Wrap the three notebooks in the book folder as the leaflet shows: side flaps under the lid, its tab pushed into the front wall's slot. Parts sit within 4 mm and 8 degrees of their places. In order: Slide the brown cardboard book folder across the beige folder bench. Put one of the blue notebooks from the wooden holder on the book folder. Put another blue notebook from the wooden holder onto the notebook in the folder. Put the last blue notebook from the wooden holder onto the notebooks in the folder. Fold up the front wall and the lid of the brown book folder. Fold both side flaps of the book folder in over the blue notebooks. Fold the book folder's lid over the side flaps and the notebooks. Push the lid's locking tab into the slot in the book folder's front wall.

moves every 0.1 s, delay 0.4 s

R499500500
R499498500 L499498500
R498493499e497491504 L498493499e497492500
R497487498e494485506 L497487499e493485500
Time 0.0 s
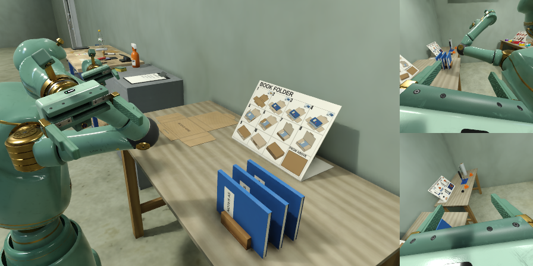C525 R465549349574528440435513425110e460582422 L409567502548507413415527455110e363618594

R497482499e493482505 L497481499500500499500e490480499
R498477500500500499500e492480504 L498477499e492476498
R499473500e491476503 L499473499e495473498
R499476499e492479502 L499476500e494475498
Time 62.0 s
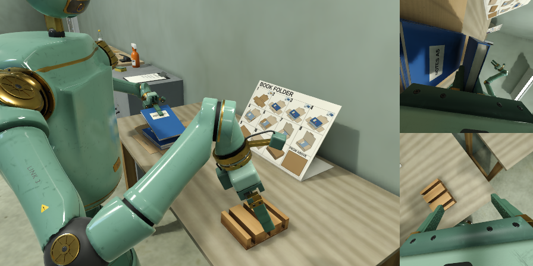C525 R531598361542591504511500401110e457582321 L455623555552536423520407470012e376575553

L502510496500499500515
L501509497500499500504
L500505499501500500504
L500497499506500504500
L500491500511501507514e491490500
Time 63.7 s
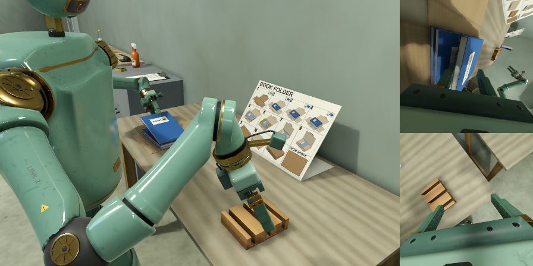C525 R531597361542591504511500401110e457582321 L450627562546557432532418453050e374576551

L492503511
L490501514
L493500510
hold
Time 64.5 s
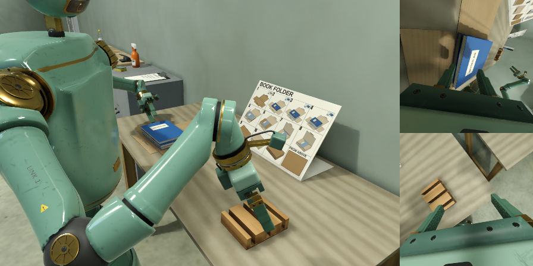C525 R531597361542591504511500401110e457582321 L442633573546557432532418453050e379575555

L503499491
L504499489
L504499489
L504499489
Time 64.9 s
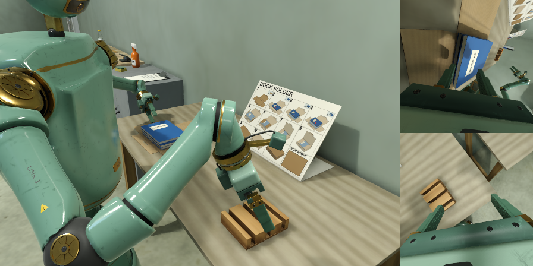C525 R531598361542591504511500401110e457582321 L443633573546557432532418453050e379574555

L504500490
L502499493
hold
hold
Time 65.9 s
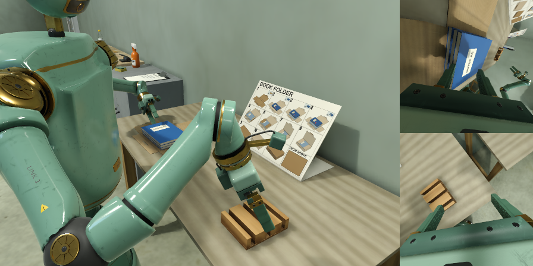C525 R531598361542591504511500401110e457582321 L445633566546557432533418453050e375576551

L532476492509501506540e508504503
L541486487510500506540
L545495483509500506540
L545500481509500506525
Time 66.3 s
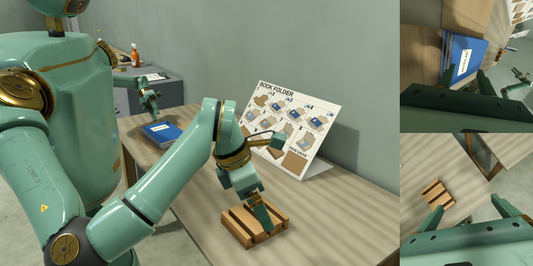C525 R531598361542591504511500401110e457582321 L447628567545561434534421450050e374574552

L545501480509500506500
L545501480509500505500
L546501480509500505500
L546502480509500505500
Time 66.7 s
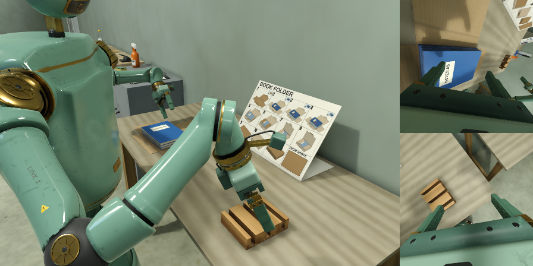C525 R531598361542591504510500401110e457582321 L463622562538573443541432439094e380576555

L544502481509500505500e546487512
L538501484508500505500
L532500487507500504500
L529501488506499503500
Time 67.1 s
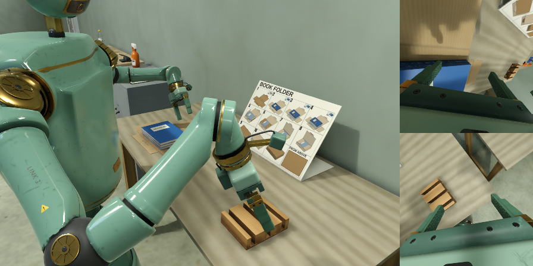C525 R531598361542591504510500401110e457582321 L485622552529584455547446430110e395574561

L528501489505499503500e534502497
L529500489505500503500e534515491
L530501488506500503500
L528500488506500503500
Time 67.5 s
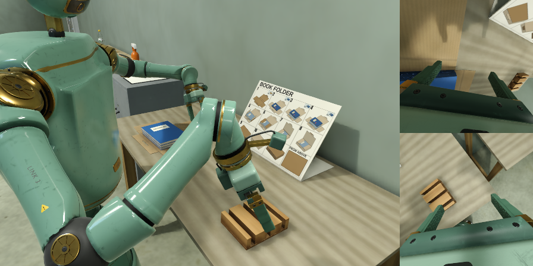C525 R531598361542591504510500401110e457582321 L501623545523591465551458424110e414567566

L524500489505500503500
L515499493
hold
L500500500501500500500
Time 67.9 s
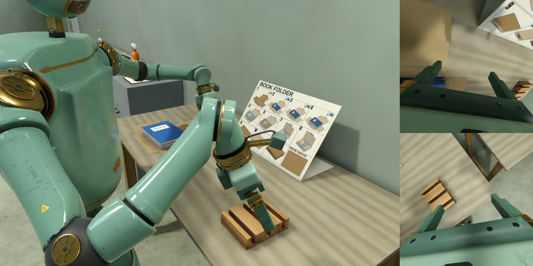C525 R531598361542591504511500401110e457582321 L512623541519594472553466422110e430571563

L499500500
hold
hold
B499502499
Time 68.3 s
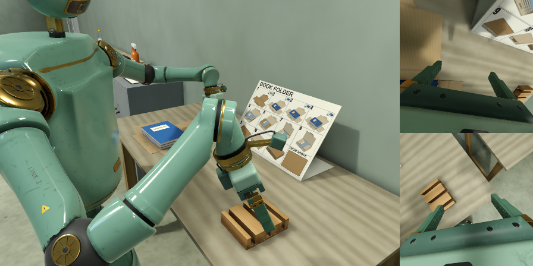C525 R531598361542591504511500401110e457582321 L519623538516596476554471421110e438574559

B496507497
B493513495
B490518493
B487524491
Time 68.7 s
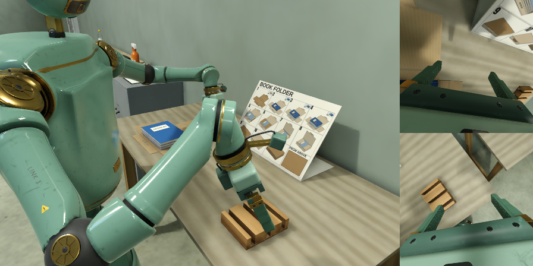C525 R531598361542591504510500401110e457582321 L519623538516596477554472421110e438574559

B485529489
B483533487
B480536486
B479539485
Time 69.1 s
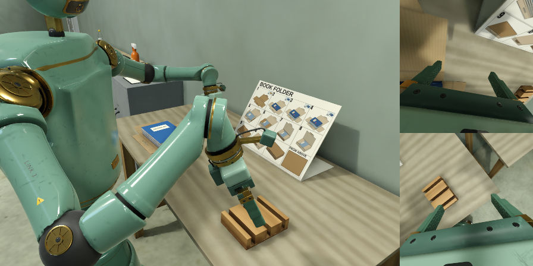C525 R527598365542591504509500400110e453582325 L518623542515596477553472420110e438574564

B478541484
B477543483
B477543483
B478542483
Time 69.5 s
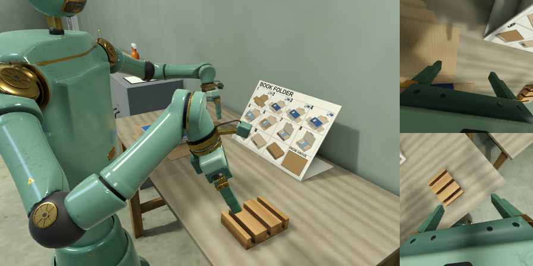C525 R518598373542591502505500400110e442582337 L515623551514596476550472418110e436574576

B479540484
B480538485
B481535487
B483531488
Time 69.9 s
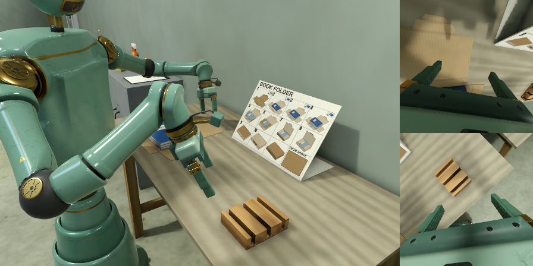C525 R505597388542591500500500400110e428582354 L512623565513596475545472415110e434574593

B486526490
L500499499 B489521492
B492516494
B494510496
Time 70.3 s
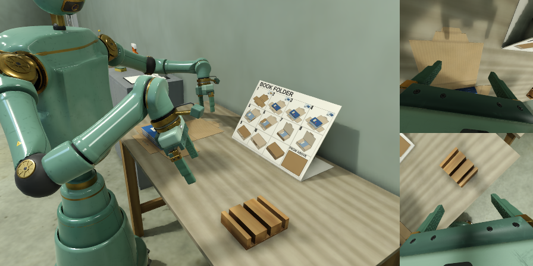C525 R496598398542591498496500400110e417582369 L510623575512596475542472414110e433574608

hold
hold
hold
hold
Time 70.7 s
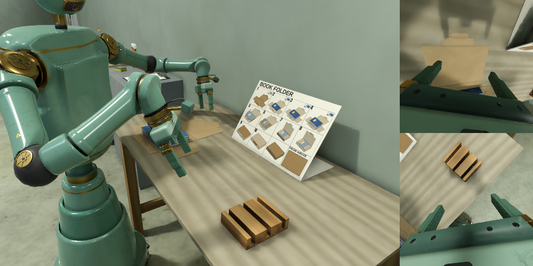C525 R490597406542591497493500400110e410582378 L509623583512596474540472413110e433574616

hold
hold
hold
R499503513500498501460 L505504503503498502500
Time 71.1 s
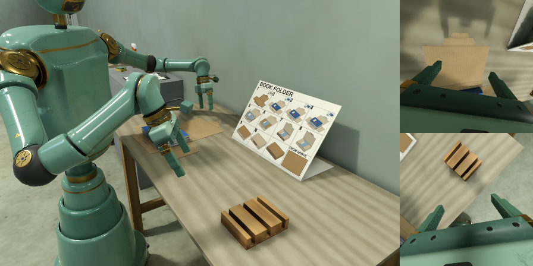C525 R490598406542591497493500400110e410582379 L509623583511596475539472412110e433573617

R497506528500495503460 L512509506506496503500
R496509540500493505460 L518514509509494504500
R495512547501492506460 L521518511511493506500
R495512550501491506460e520505521 L522522512512493506500
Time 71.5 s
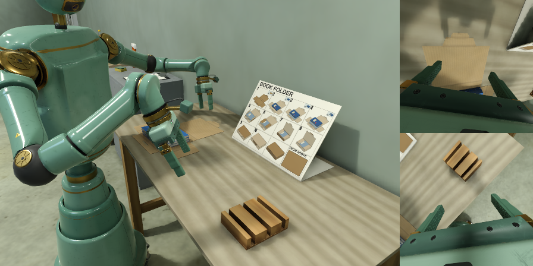C525 R490598406542591497493500400110e410582379 L509623583512596475539472412110e433573617

R494512552501491506465e521506524 L521524512512493505500e528499473
R493512552500491506500e520504524 L516522510509495504500e522497479
R492512551500491506500e520503525 L510518508506497502500e515498485
R490513550501491506500 L504511504e506500493
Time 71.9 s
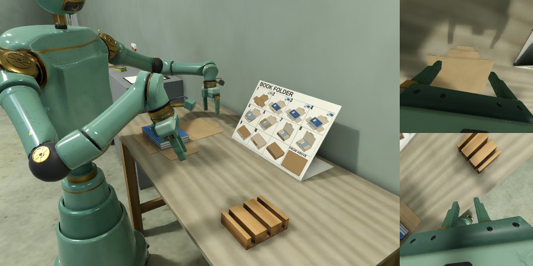C525 R488602424535594502504500400026e415582384 L517630587505599489550488414110e442575610

R488512550501491506500
R485513550501491506500
R482513548501491506500
R479514546501491506500
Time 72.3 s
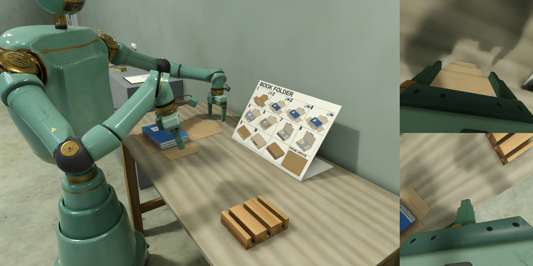C525 R485608446526596505517501402000e424585395 L523640591499600500555500417110e451575601

R475513545501491506500e506508527
R471513543501492506500e503510527
R469514540501492505500
R465514537501492505500
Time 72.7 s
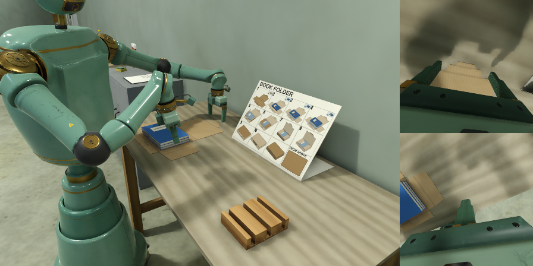C525 R479613465517598509528503404000e430586406 L523640591500600500555500417110e452575600

R462513535500493505500 L500499500
R460513533500493505500e497511521
R460513532501493505500
R460514532501493505500
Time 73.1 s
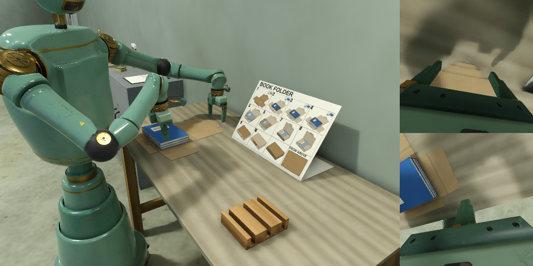C525 R465620485506599511541507409000e432590417 L523640591500600500555500417110e452575600

R460515531501494504500
R463519531501495504500e487517526
R468524530500496503500e482520527
R477523524e482518522
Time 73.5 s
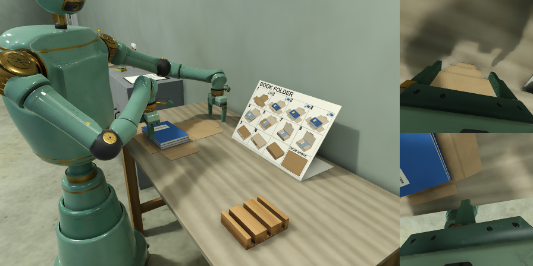C525 R448626499498599511550511414000e431594426 L523640591500600500555500417110e452575600

R486519516
R494511508501500500500
hold
hold
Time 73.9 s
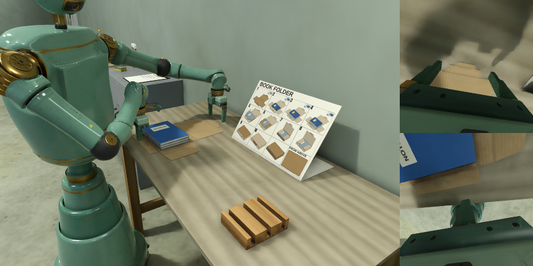C525 R433635512493599511555513418000e426600437 L523640591500600500555500417110e452575600

hold
hold
R505510505494500496500 L493509496500499500500
R510519510489499493500 L487517492
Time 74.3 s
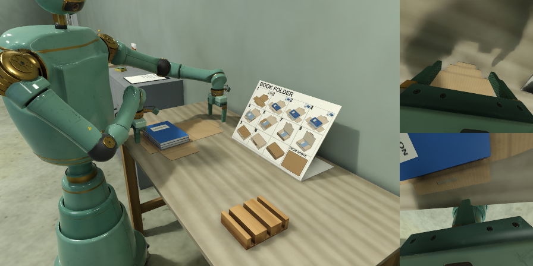C525 R431639515492599512555514418000e422604441 L523640591500600500555500417110e452575600

R507518509491499494500 L489517494
R502512503 L496512498
R500509499 L499508498
R500507499 L500506499
hold
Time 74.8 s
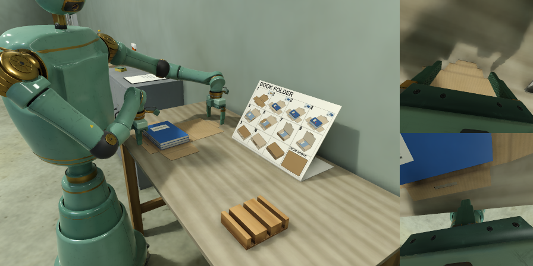C525 R433643517497600504556504417000e422603446 L520643589500600500556500417110e450577601

hold
hold
hold
R500504500
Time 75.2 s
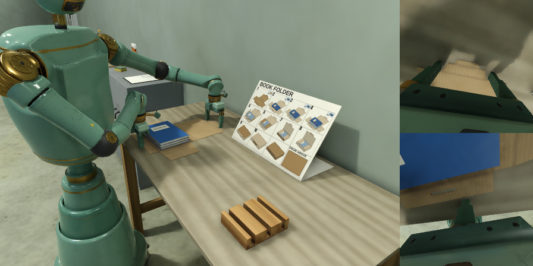C525 R434648518500600501557501418000e421604448 L519647589500600500556500417109e449579601

R500508500
hold
hold
R503502501 L497503499
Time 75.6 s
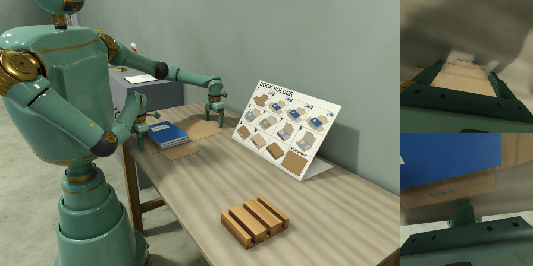C525 R434648518500600501557501418000e421604448 L519647589501600499556499417109e449579601

R505501503 L495502497
R507501504 L494502496
R506501504 L495502498
L495502497
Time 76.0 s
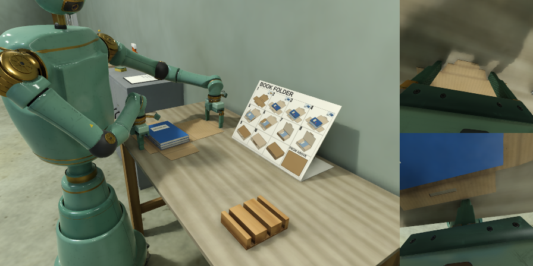C525 R433649518500600501557501418000e420604448 L519647589501600499556499417109e449579601

R506501504501501499500 L494502497
hold
R506501504
hold
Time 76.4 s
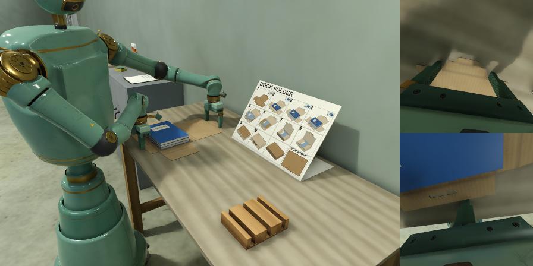C525 R434649519499600500557501418000e421604449 L518647588501600500557499418110e448579602

hold
R505500503507500501500e494506493
R504499502512500504500
R504499502515500506500
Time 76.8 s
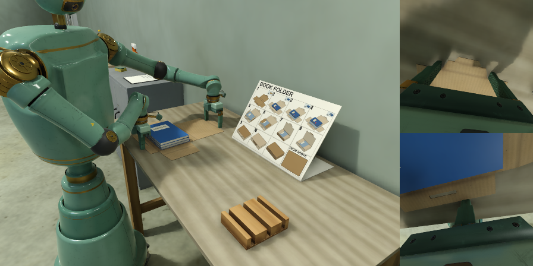C525 R434649519497600499556501417000e421603449 L518647588502600501557499418110e447579603

R504499502515500507500
R505499502515501507500
R505498502514501507500
R505498502513501507500
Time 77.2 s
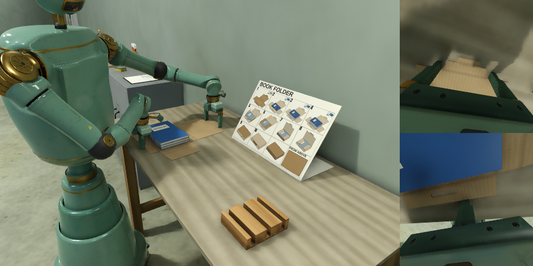C525 R434649519491599509556512418000e419605446 L518647588502600501557500418110e447579603

R506498502512501506500
R506497502508501502500
R507497502505502498500
R507496503504504494500
